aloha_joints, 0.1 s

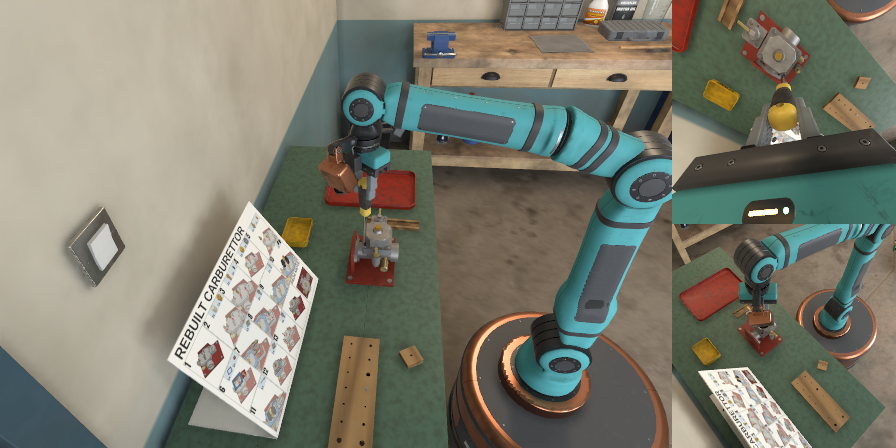R joints -13 -2 85 0 97 -53, 614 122 285, 0 0 -100, -91 41 0, 31. Camera 338 846 871, 33 -67 -66, -91 -41 -4
[-0.218, -0.032, 1.475, -0.002, 1.696, -0.933, 0.28]

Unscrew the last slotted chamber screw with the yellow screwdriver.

[-0.220, -0.034, 1.477, -0.002, 1.696, -1.516, 0.20]
